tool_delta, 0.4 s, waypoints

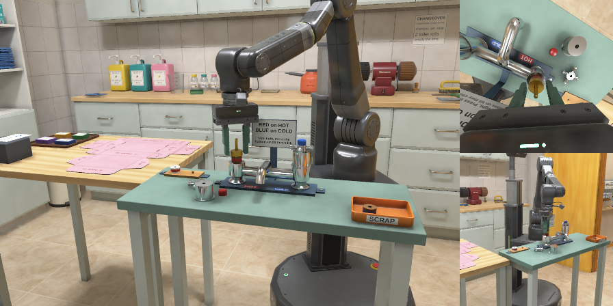R 10 256 939, 0 100 -1, -97 0 -24, 40. Camera 1175, -1 27 96, 100 3 0

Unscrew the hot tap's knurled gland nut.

R500499500500500608500
